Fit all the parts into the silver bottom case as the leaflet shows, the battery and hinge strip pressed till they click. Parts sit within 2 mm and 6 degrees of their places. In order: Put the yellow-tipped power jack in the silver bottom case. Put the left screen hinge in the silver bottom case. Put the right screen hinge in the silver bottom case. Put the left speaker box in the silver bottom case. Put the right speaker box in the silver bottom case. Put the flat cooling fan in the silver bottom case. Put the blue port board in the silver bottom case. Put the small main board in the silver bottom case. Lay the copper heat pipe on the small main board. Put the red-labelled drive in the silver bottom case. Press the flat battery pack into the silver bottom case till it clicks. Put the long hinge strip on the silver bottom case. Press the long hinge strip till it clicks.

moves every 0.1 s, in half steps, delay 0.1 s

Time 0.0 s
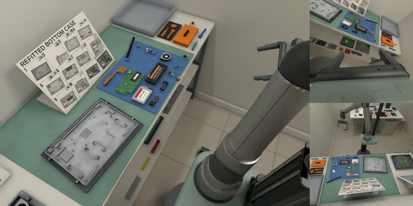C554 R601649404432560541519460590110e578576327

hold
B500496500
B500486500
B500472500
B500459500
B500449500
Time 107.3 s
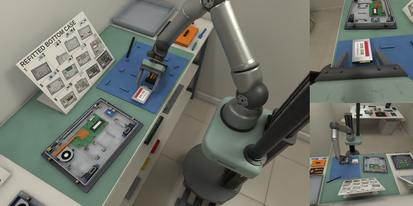C554 R491713423463560429411500546084e555604437

R500518500
R500514500
R500508500
hold
hold
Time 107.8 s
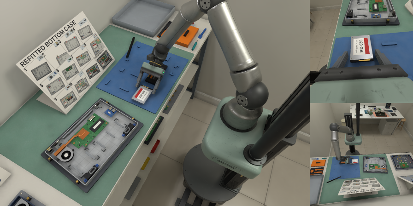C554 R491717423463560429411499546084e554606439

R500500500500500500460
R500500500500500500460
R500500500500500500460
R500500500500500500490
R500500500500500500490
R500500500500500500490
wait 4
R497484495
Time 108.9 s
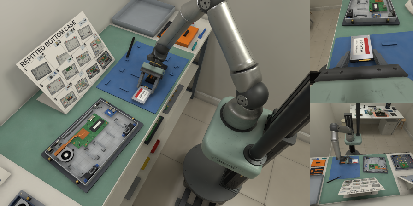C554 R491717423463560429411499546069e554606439

R492468487
R477460464
R463460441498502500500
R454464424498504500500
R451470417500504500500
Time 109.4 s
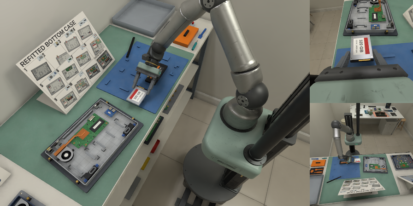C554 R482707409462560430412500548069e554599430

R447478414500504500500
R445482414
R447486414500504502500
R445488412
R445490412500504500500
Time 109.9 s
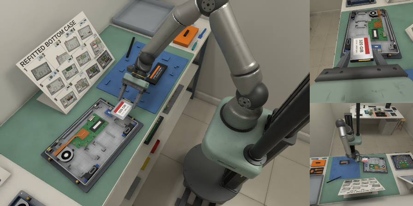C554 R466702384459560431414500551069e548597420

R445494414500504500500
R447496412500504502500
R447498412500504502500
R445500412500504500500
R445504414500504500500
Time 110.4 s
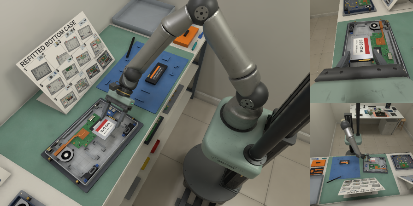C554 R453702363457560433416500553069e538600411

R445510412500504500500
R445514414500504502500
R447520416500504502500
R451528425
R466534446500502500500
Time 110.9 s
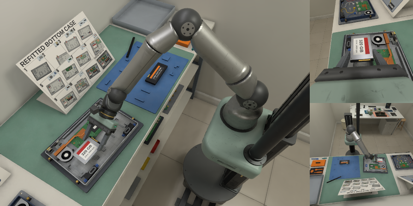C554 R438707339455560434417499556069e525609401

R480536470
R491526491
R498516498
hold
R500504502
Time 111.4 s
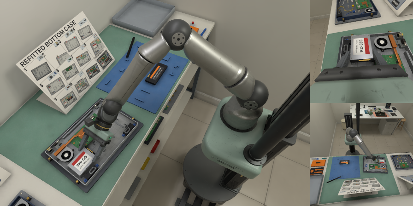C554 R435713335455560434418499557069e521615401

hold
R500500500
hold
hold
hold
R500504500500502500500
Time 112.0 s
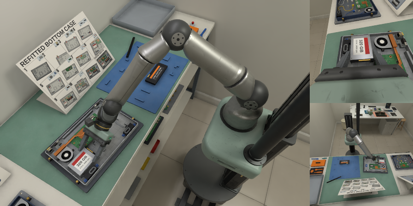C554 R435713335455560434417499557069e521615401

R500510500
R500510500
R500508500
R500508500
R500508500
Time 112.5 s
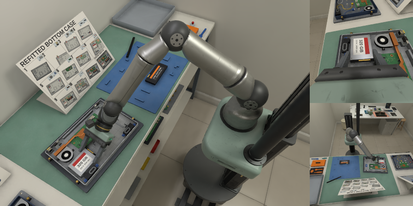C554 R435716335454561435418499557069e520617402

hold
R500502502
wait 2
R500502500500500500510
R500500500500500500505
hold
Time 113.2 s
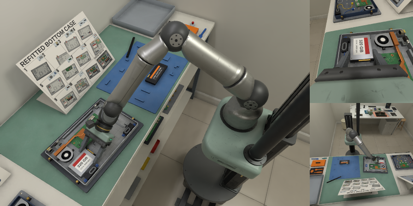C554 R435716335454560435418499557079e520617402

hold
hold
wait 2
R502482502
R505464509
R521454536
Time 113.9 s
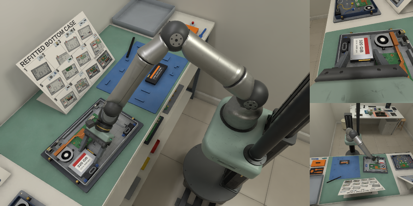C554 R435713335454560435418499557074e522614401

R536456563500498500500
R550462581500496500500
R555472588
R554480594500496500500
R556484594
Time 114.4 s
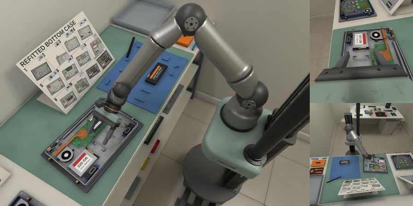C554 R447703355455560434417499556074e535602410

R556486594498496498500
R556488594
R556492594500496500500
R556494594500496500500
R556494594500496500500
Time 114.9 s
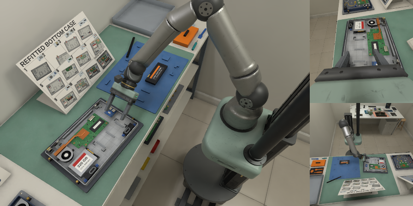C554 R464700384457560432415499553074e548595418

R556496594500496500500
R555498596500496498500
R555500596500496498500
R554500594500496500500
R554502594
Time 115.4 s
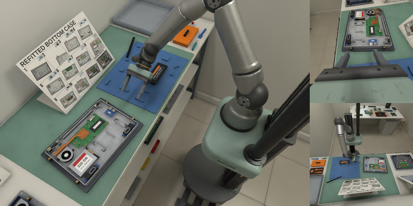C554 R479699408460560431414500551074e557594426

R556506594500496500500
R556508594
R556510594500496498500
R554512592
R552520592500498500500
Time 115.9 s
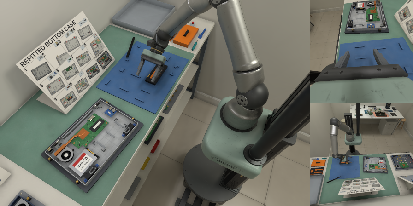C554 R494701434462561430412500548074e562598435

R551526587500496500500
R540534567
R525536545
R513528522500500500500
R503518507
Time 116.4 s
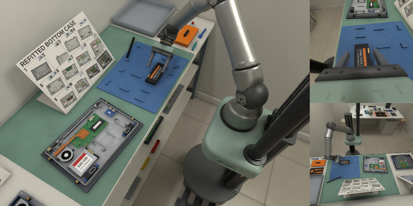C554 R505709452463560429411500546074e563607445

R498510500
hold
hold
R500500498
hold
R500500500
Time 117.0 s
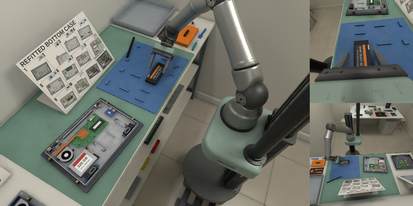C554 R505711452463560429411500546074e563607446

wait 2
R500512500
R500522502
R500522502
R500518500
R500512498
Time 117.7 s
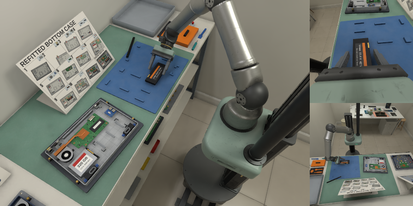C554 R505715452463560429411500546074e562610448

R500508500
R500504500
hold
R500500500500500500460
R500500500500500500460
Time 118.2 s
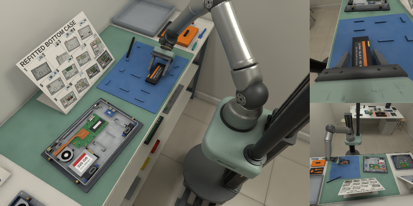C554 R505716452463560429411500546071e562611448

R500500500500500500460
R500500500500500500490
R500500500500500500490
R500500500500500500490
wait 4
R497484495
R492470485
R480460462500502500500
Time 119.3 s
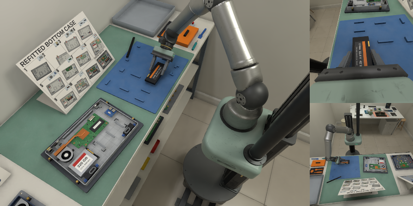C554 R504713451463560429411500546059e562608446

R465458440
R456462422500502500500
R453470415500502500500
R453478413498504500500
R452482411498504502500
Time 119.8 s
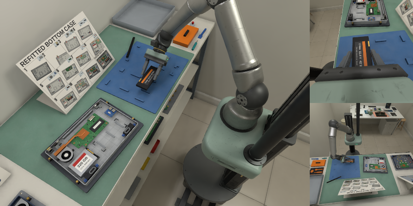C554 R491704428461560430413500549059e560599435

R450484409500504502500
R450488409500504500500
R450492411
R450494411500504500500
R450496409
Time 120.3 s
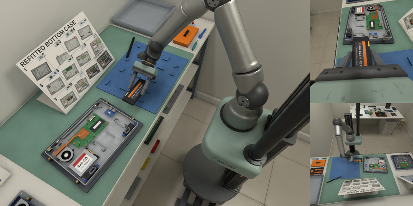C554 R478702405459560432414500552059e554595424

R452498409500504500500
R450500411500504500500
R452502411500504500500
R450508411500504502500
R450514411500504502500
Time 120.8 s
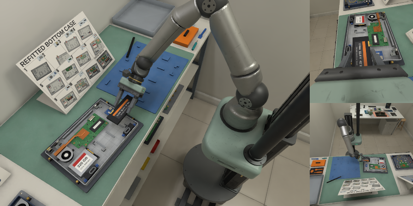C554 R464702379456560433416500555059e546596417

R453520415500504500500
R458528422
R469534444500502500500
R481534467
R492524487
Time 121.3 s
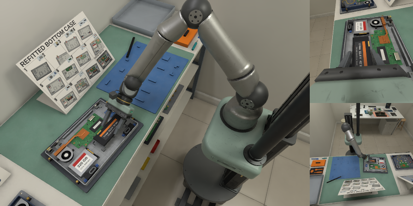C554 R454711361455561434417500556059e535604414

R498514498
R500506502
hold
hold
hold
R500500500
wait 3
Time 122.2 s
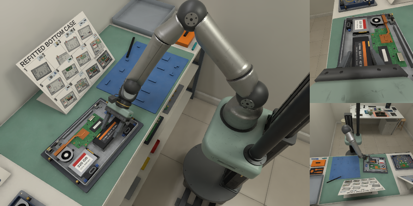C554 R454713361455561434417500556059e534606414

R500504500
R500508502500502502500
R500510502
R502508500
R500508500
R500506500
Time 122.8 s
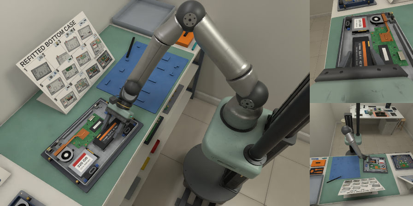C554 R454715361454560435418500557059e532608416

R500504500
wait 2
R500508500
R500512500
R500518500
R500522500
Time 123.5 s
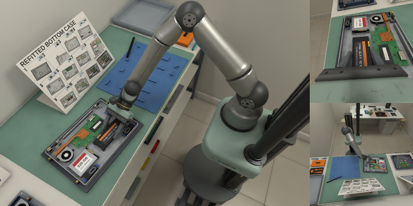C554 R454716361454560434418500557059e532608417

R500524500
hold
R500518500
R500510500505500497500
R500502500
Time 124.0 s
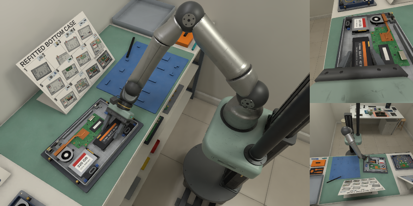C554 R454716361453558434418500557059e532609417

R500496500
R500494500
hold
hold
R500494500500500500510
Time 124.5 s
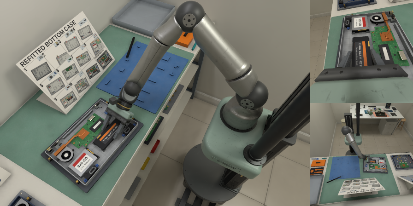C554 R453716361454560435418500557059e532608416

R500494500500500500505
hold
hold
hold
hold
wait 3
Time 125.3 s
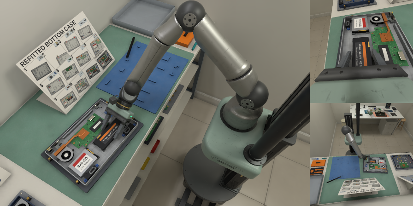C554 R453715361454560435418500557064e533607416

R502502502
hold
R500500500
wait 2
R503484505500496500500
R506468513500488500463
R513462532502472500500
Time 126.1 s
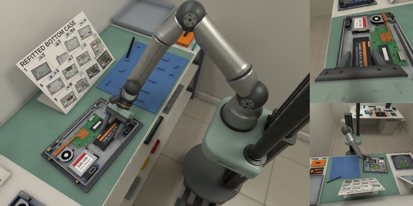C554 R454713362456560434417500555061e534605415

R522468554506456499500
R526476567509448495500
R527484571511444496500
R527488573513444496500
R526490575514444498500
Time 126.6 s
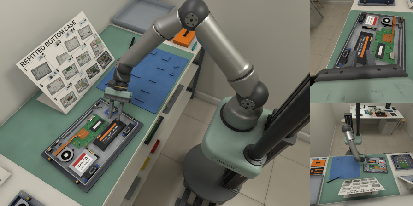C554 R460705378489566426401499514027e533606414

R522492575514444500500
R520492574512442500500
R520494574512442502500
R518496574512444504500
R516496576511444506500
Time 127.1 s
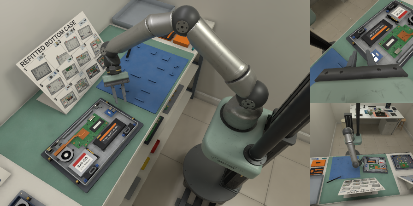C554 R467703399525575439408499461027e527614416

R514496577509442506500
R514496579507442505500
R514498579505442505500
R511498581503440505500
R509500581502440502500
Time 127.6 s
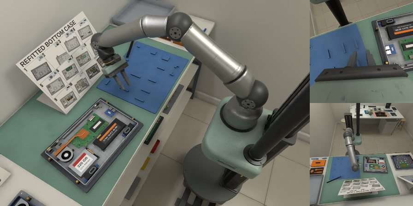C554 R471702421547581465441500419027e523621417

R507500582500442500500
R507502584498442498500
R505502584499442496500
R503502584501442494500
R502504585501440492500
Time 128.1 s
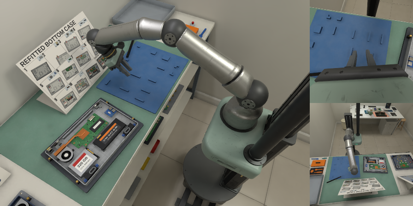C554 R473701444559580495492500400027e520629419

R500504585500442490500
R498506585502442488500
R496506586504442488500
R496506586506442489500
R494508588508442489500
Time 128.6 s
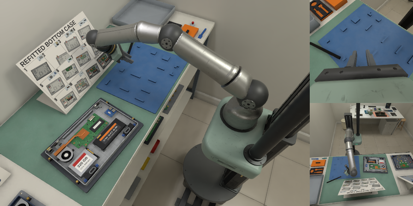C554 R473702470560573534550500413027e518632420

R492508588510442489500
R492510588510442489500
R490512589510442489500
R487514591511442492500e519480517
R487520591511442496500
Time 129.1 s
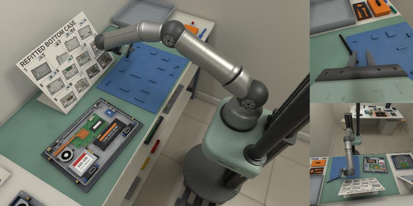C554 R470704492542564565584499446027e522628422

R486522587509444497500
R488528571507454497500
R490534551502468498500
R496528528500482500500
R499520508
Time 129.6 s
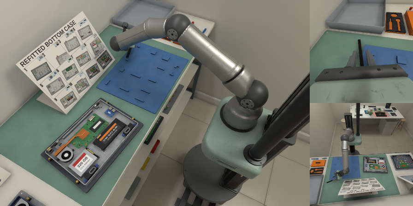C554 R468711511514558580599499484027e525627427

R500510500
R500506500
hold
hold
hold
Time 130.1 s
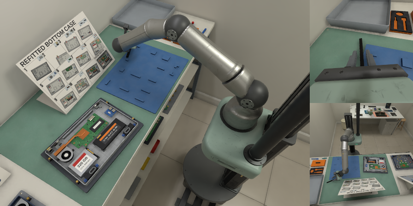C554 R468713512512558580599499485027e525627427

R498512498
R498522498500500502500
R498522500
R500518500
R500514500
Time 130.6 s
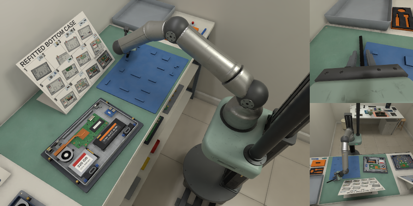C554 R467717511512559580599500485027e523630427

R500508500
R500502500
hold
R500500500500500500473
hold
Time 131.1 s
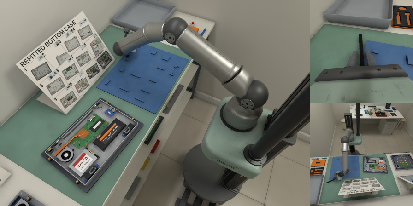C554 R467718512512558580599500485012e523631427

hold
hold
hold
hold
R500486500
R504470501
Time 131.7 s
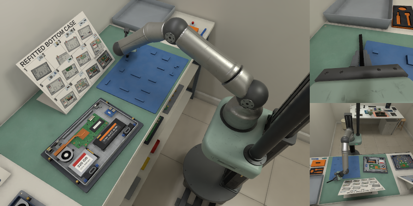C554 R467718511512558580599500485012e523630427

R513452506500506500500
R525444510502512500500
R527454510502514500500
R523472508500512500500
R511488506500508498500
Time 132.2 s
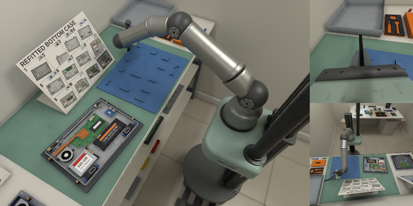C554 R472706513518558580597501477012e527623427

hold
R500500500
hold
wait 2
B500501500
B500506500
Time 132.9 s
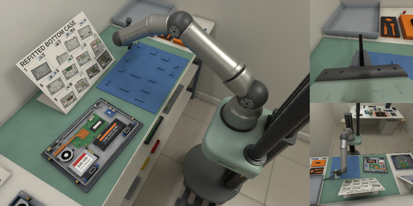C554 R473705514521558579597500475012e527624427

B500513500
B500520500
B500526500
B500533500
B499539499
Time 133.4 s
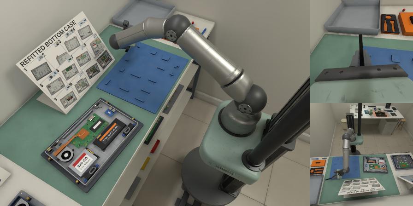C554 R469705505521558579597500475012e521624416

B499544499
B500549500
B500554500
B500558499
B499562499
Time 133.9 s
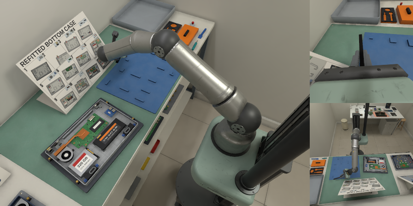C554 R457705481521558579597500475012e508624391

B499565500
B500567500
B499569499
B499570499
B500571499
